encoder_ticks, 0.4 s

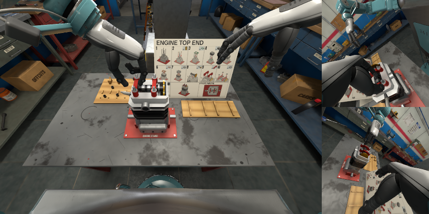R joints 123 67 -79 117 115 -76 -4, 431 -216 329, 0 0 -100, 50 87 0, 96, tips 16 -12 123, 21 105 124, 4 106 126. L joints 121 45 -85 117 116 -65 -6, 409 77 294, -4 2 -100, -17 99 2, 14, tips 15 -26 124, 15 -66 125, 6 -44 74. Torso joints 215. Base. Head 0 55. Camera 180 0 497, 57 0 -82, 0 -100 0
3450,2813,1147,3383,3360,1188,2000,96,16,-12,123,21,105,124,4,106,126,3429,2562,1085,3381,3370,1308,1983,14,15,-26,124,15,-66,125,6,-44,74,215,0,0,2048,2049,2673

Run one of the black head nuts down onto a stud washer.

3451,2813,1147,3383,3360,1188,2000,96,16,-13,123,21,106,124,4,107,126,3430,2592,1084,3307,3393,1269,1907,13,15,-26,124,15,-66,125,6,-43,74,214,0,0,2048,2048,2674
